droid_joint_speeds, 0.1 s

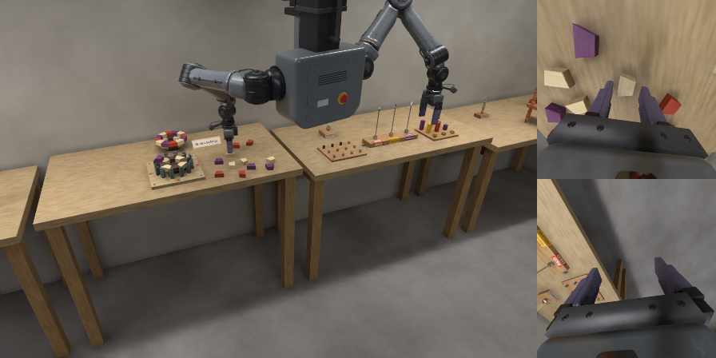R joints -17 138 -122 127 39 20 5, -111 -576 1108, 0 0 -100, -94 34 0, 94. L joints 91 27 -123 92 -57 0 39, 482 174 905, 0 0 -100, 90 -44 0, 46. Torso joints 514. Base. Camera -1149 907 1782, 74 -44 -51, -52 -86 -2

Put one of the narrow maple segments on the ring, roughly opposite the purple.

[0.00, 0.00, 0.00, 0.01, 0.00, -0.01, 0.00, 0.00, -0.12, -0.04, -0.03, -0.12, 0.08, -0.04, -0.07, 0.51, 0.000, 0.000, 0.000, 0.00]
